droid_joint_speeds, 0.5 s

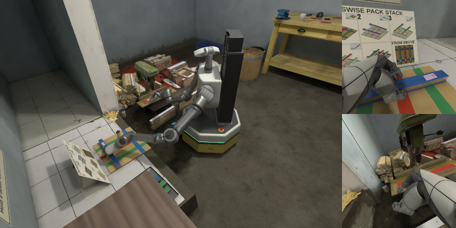R joints 22 16 -46 117 -31 -103 131, 599 -127 113, 73 26 -64, 31 -95 -3, 16, tips 15 28 134, 17 73 135, 6 47 81, -11 43 72. L joints 38 45 -29 62 35 -39 77, 832 497 42, 43 -40 -81, -70 -72 -1, 39, tips 14 -23 134, 25 -78 136, 7 -78 135, -10 -43 72. Torso joints 136. Base. Camera 170 1428 1159, 12 -78 -61, -99 -10 -5

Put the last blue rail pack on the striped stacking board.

[0.00, 0.00, 0.00, 0.00, 0.00, 0.00, 0.00, 0.85, 0.000, 0.000, 0.000, 0.000, 0.000, 0.000, 0.000, 0.000, 0.000, 0.000, 0.000, 0.000, -0.25, 0.13, 0.35, 0.43, -0.34, -0.26, 0.54, 0.62, 0.000, 0.000, 0.000, 0.000, 0.000, 0.000, 0.000, 0.000, 0.000, 0.000, 0.000, 0.000, 0.000, 0.000, 0.000, 0.000]
